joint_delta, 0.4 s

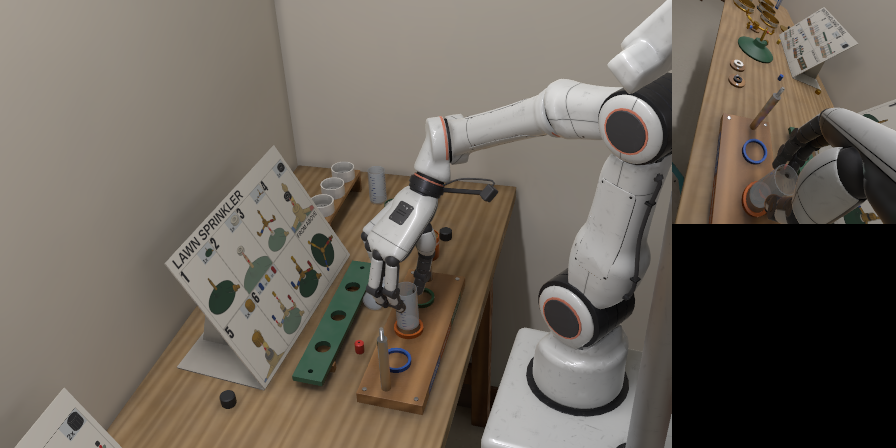R joints 29 -16 137 18 79 -133, 376 -24 116, 0 -1 -100, 46 89 -1, 34, tips 22 40 176, 34 95 178, 9 95 178, -15 60 80, -31 59 72. Torso joints 431. Base. Camera -20 1006 1046, 37 -73 -57, -91 -39 -9

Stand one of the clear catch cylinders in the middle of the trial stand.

R514505510510494477485t501514497i499492498m500493497r500500500l501500500 B500500500
